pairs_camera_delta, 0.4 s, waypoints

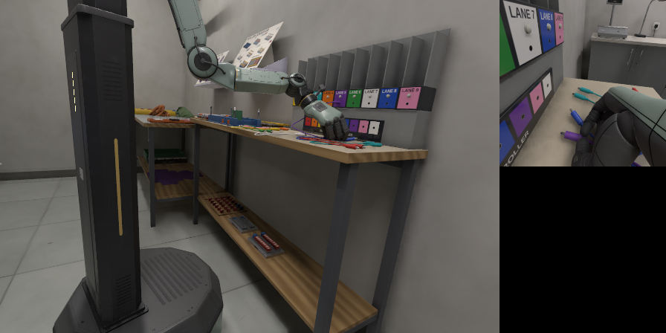R 322 -94 880, 42 83 36, 33 23 -92, 0, tips 22 43 129, 25 67 131, 8 53 83, -14 49 75. Base. Camera 934, 7 -97 -23

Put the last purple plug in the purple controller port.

position x=+3 y=-11 z=+2 rotation rx=+0.1 ry=-2.0 rz=-0.4 thumb thumb_x=+1 thumb_y=+8 thumb_z=-4 index index_x=+1 index_y=-7 index_z=-4 middle middle_x=+0 middle_y=+0 middle_z=-4 ring ring_x=+0 ring_y=+1 ring_z=-4 | base forward=+0 left=+0 turn_left=+0.0
